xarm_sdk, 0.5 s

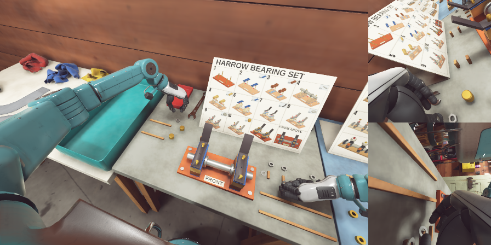R 440 -227 13, 47 43 -77, -64 77 4, 12, tips 17 28 106, 18 66 108, 6 44 74. L 586 236 77, 0 1 -100, -52 85 1, 18, tips 15 -30 124, 21 -63 126, 4 -63 126. Base. Camera 126 28 564, 61 24 -75, 36 -93 0
right.set_servo_cartesian([440.2, -226.7, 13.3, 177.3, 39.7, -142.1])
right.set_gripper_position(108)
right.move_thumb(17.1, 27.6, 106.0)
right.move_index(17.6, 65.9, 107.5)
right.move_middle(6.2, 43.5, 74.5)
left.set_servo_cartesian([586.2, 235.9, 76.9, 179.6, -0.1, -148.7])
left.set_gripper_position(163)
left.move_thumb(15.4, -30.0, 123.9)
left.move_index(21.1, -63.4, 125.5)
left.move_middle(3.9, -63.5, 125.7)
base.move(0.0, 0.0, 0.0)

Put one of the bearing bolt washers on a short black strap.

right.set_servo_cartesian([445.7, -220.6, 2.2, 177.5, 39.8, -142.1])
right.set_gripper_position(93)
right.move_thumb(17.1, 29.6, 106.0)
right.move_index(17.6, 64.0, 107.5)
right.move_middle(6.2, 43.6, 74.6)
left.set_servo_cartesian([586.1, 235.9, 76.7, 179.6, -0.1, -148.7])
left.move_thumb(15.5, -29.9, 123.9)
left.move_index(21.1, -63.3, 124.9)
left.move_middle(3.9, -63.6, 124.9)
